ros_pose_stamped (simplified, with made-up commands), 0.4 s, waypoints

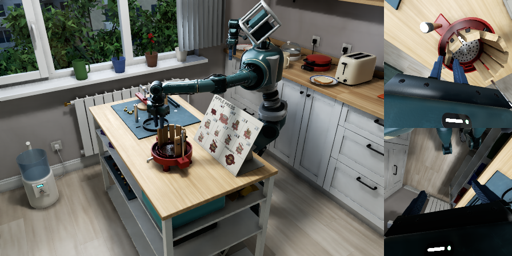R 249 -151 360, -1 0 -100, -1 100 0, 110. L 441 635 193, 0 0 -100, -98 18 0, 25. Base. Camera -222 1950 1000, 30 -82 -49, -94 -34 -1
right_pose: {position: {x: 0.2486, y: -0.1511, z: 0.3596}, orientation: {x: 0.006, y: -1.000, z: 0.002, w: 0.003}}
right_gripper: {position: 0.1100}
left_pose: {position: {x: 0.4413, y: 0.6349, z: 0.1933}, orientation: {x: 0.641, y: -0.768, z: 0.003, w: 0.000}}
left_gripper: {position: 0.0250}
base: {forward: 0.0000, left: 0.0000, turn_left: 0.000}

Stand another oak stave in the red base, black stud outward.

right_pose: {position: {x: 0.2485, y: -0.1512, z: 0.3596}, orientation: {x: 0.006, y: -1.000, z: 0.001, w: 0.003}}
left_pose: {position: {x: 0.4412, y: 0.6356, z: 0.3079}, orientation: {x: 0.640, y: -0.768, z: 0.002, w: 0.001}}
base: {forward: -0.0001, left: 0.0001, turn_left: 0.000}
